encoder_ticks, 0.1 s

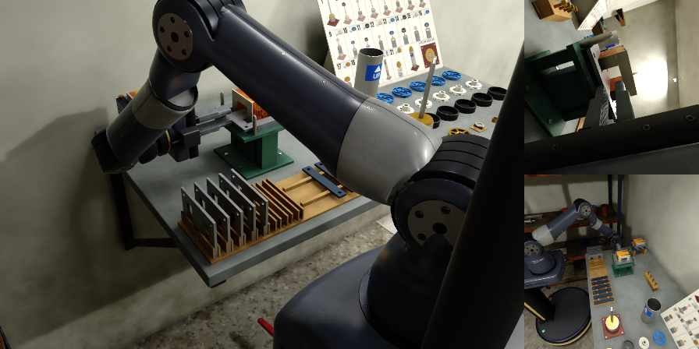R joints -22 75 60 -74 105 47, 580 -9 116, 1 -100 1, 0 1 100, 13. Torso joints 525. Base. Camera -153 405 566, 67 -47 -58, -56 -83 1
1794,2904,2732,1201,3248,2586,13,525,0,0,2048

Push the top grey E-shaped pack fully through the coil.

1806,2900,2742,1193,3239,2590,13,525,0,0,2048
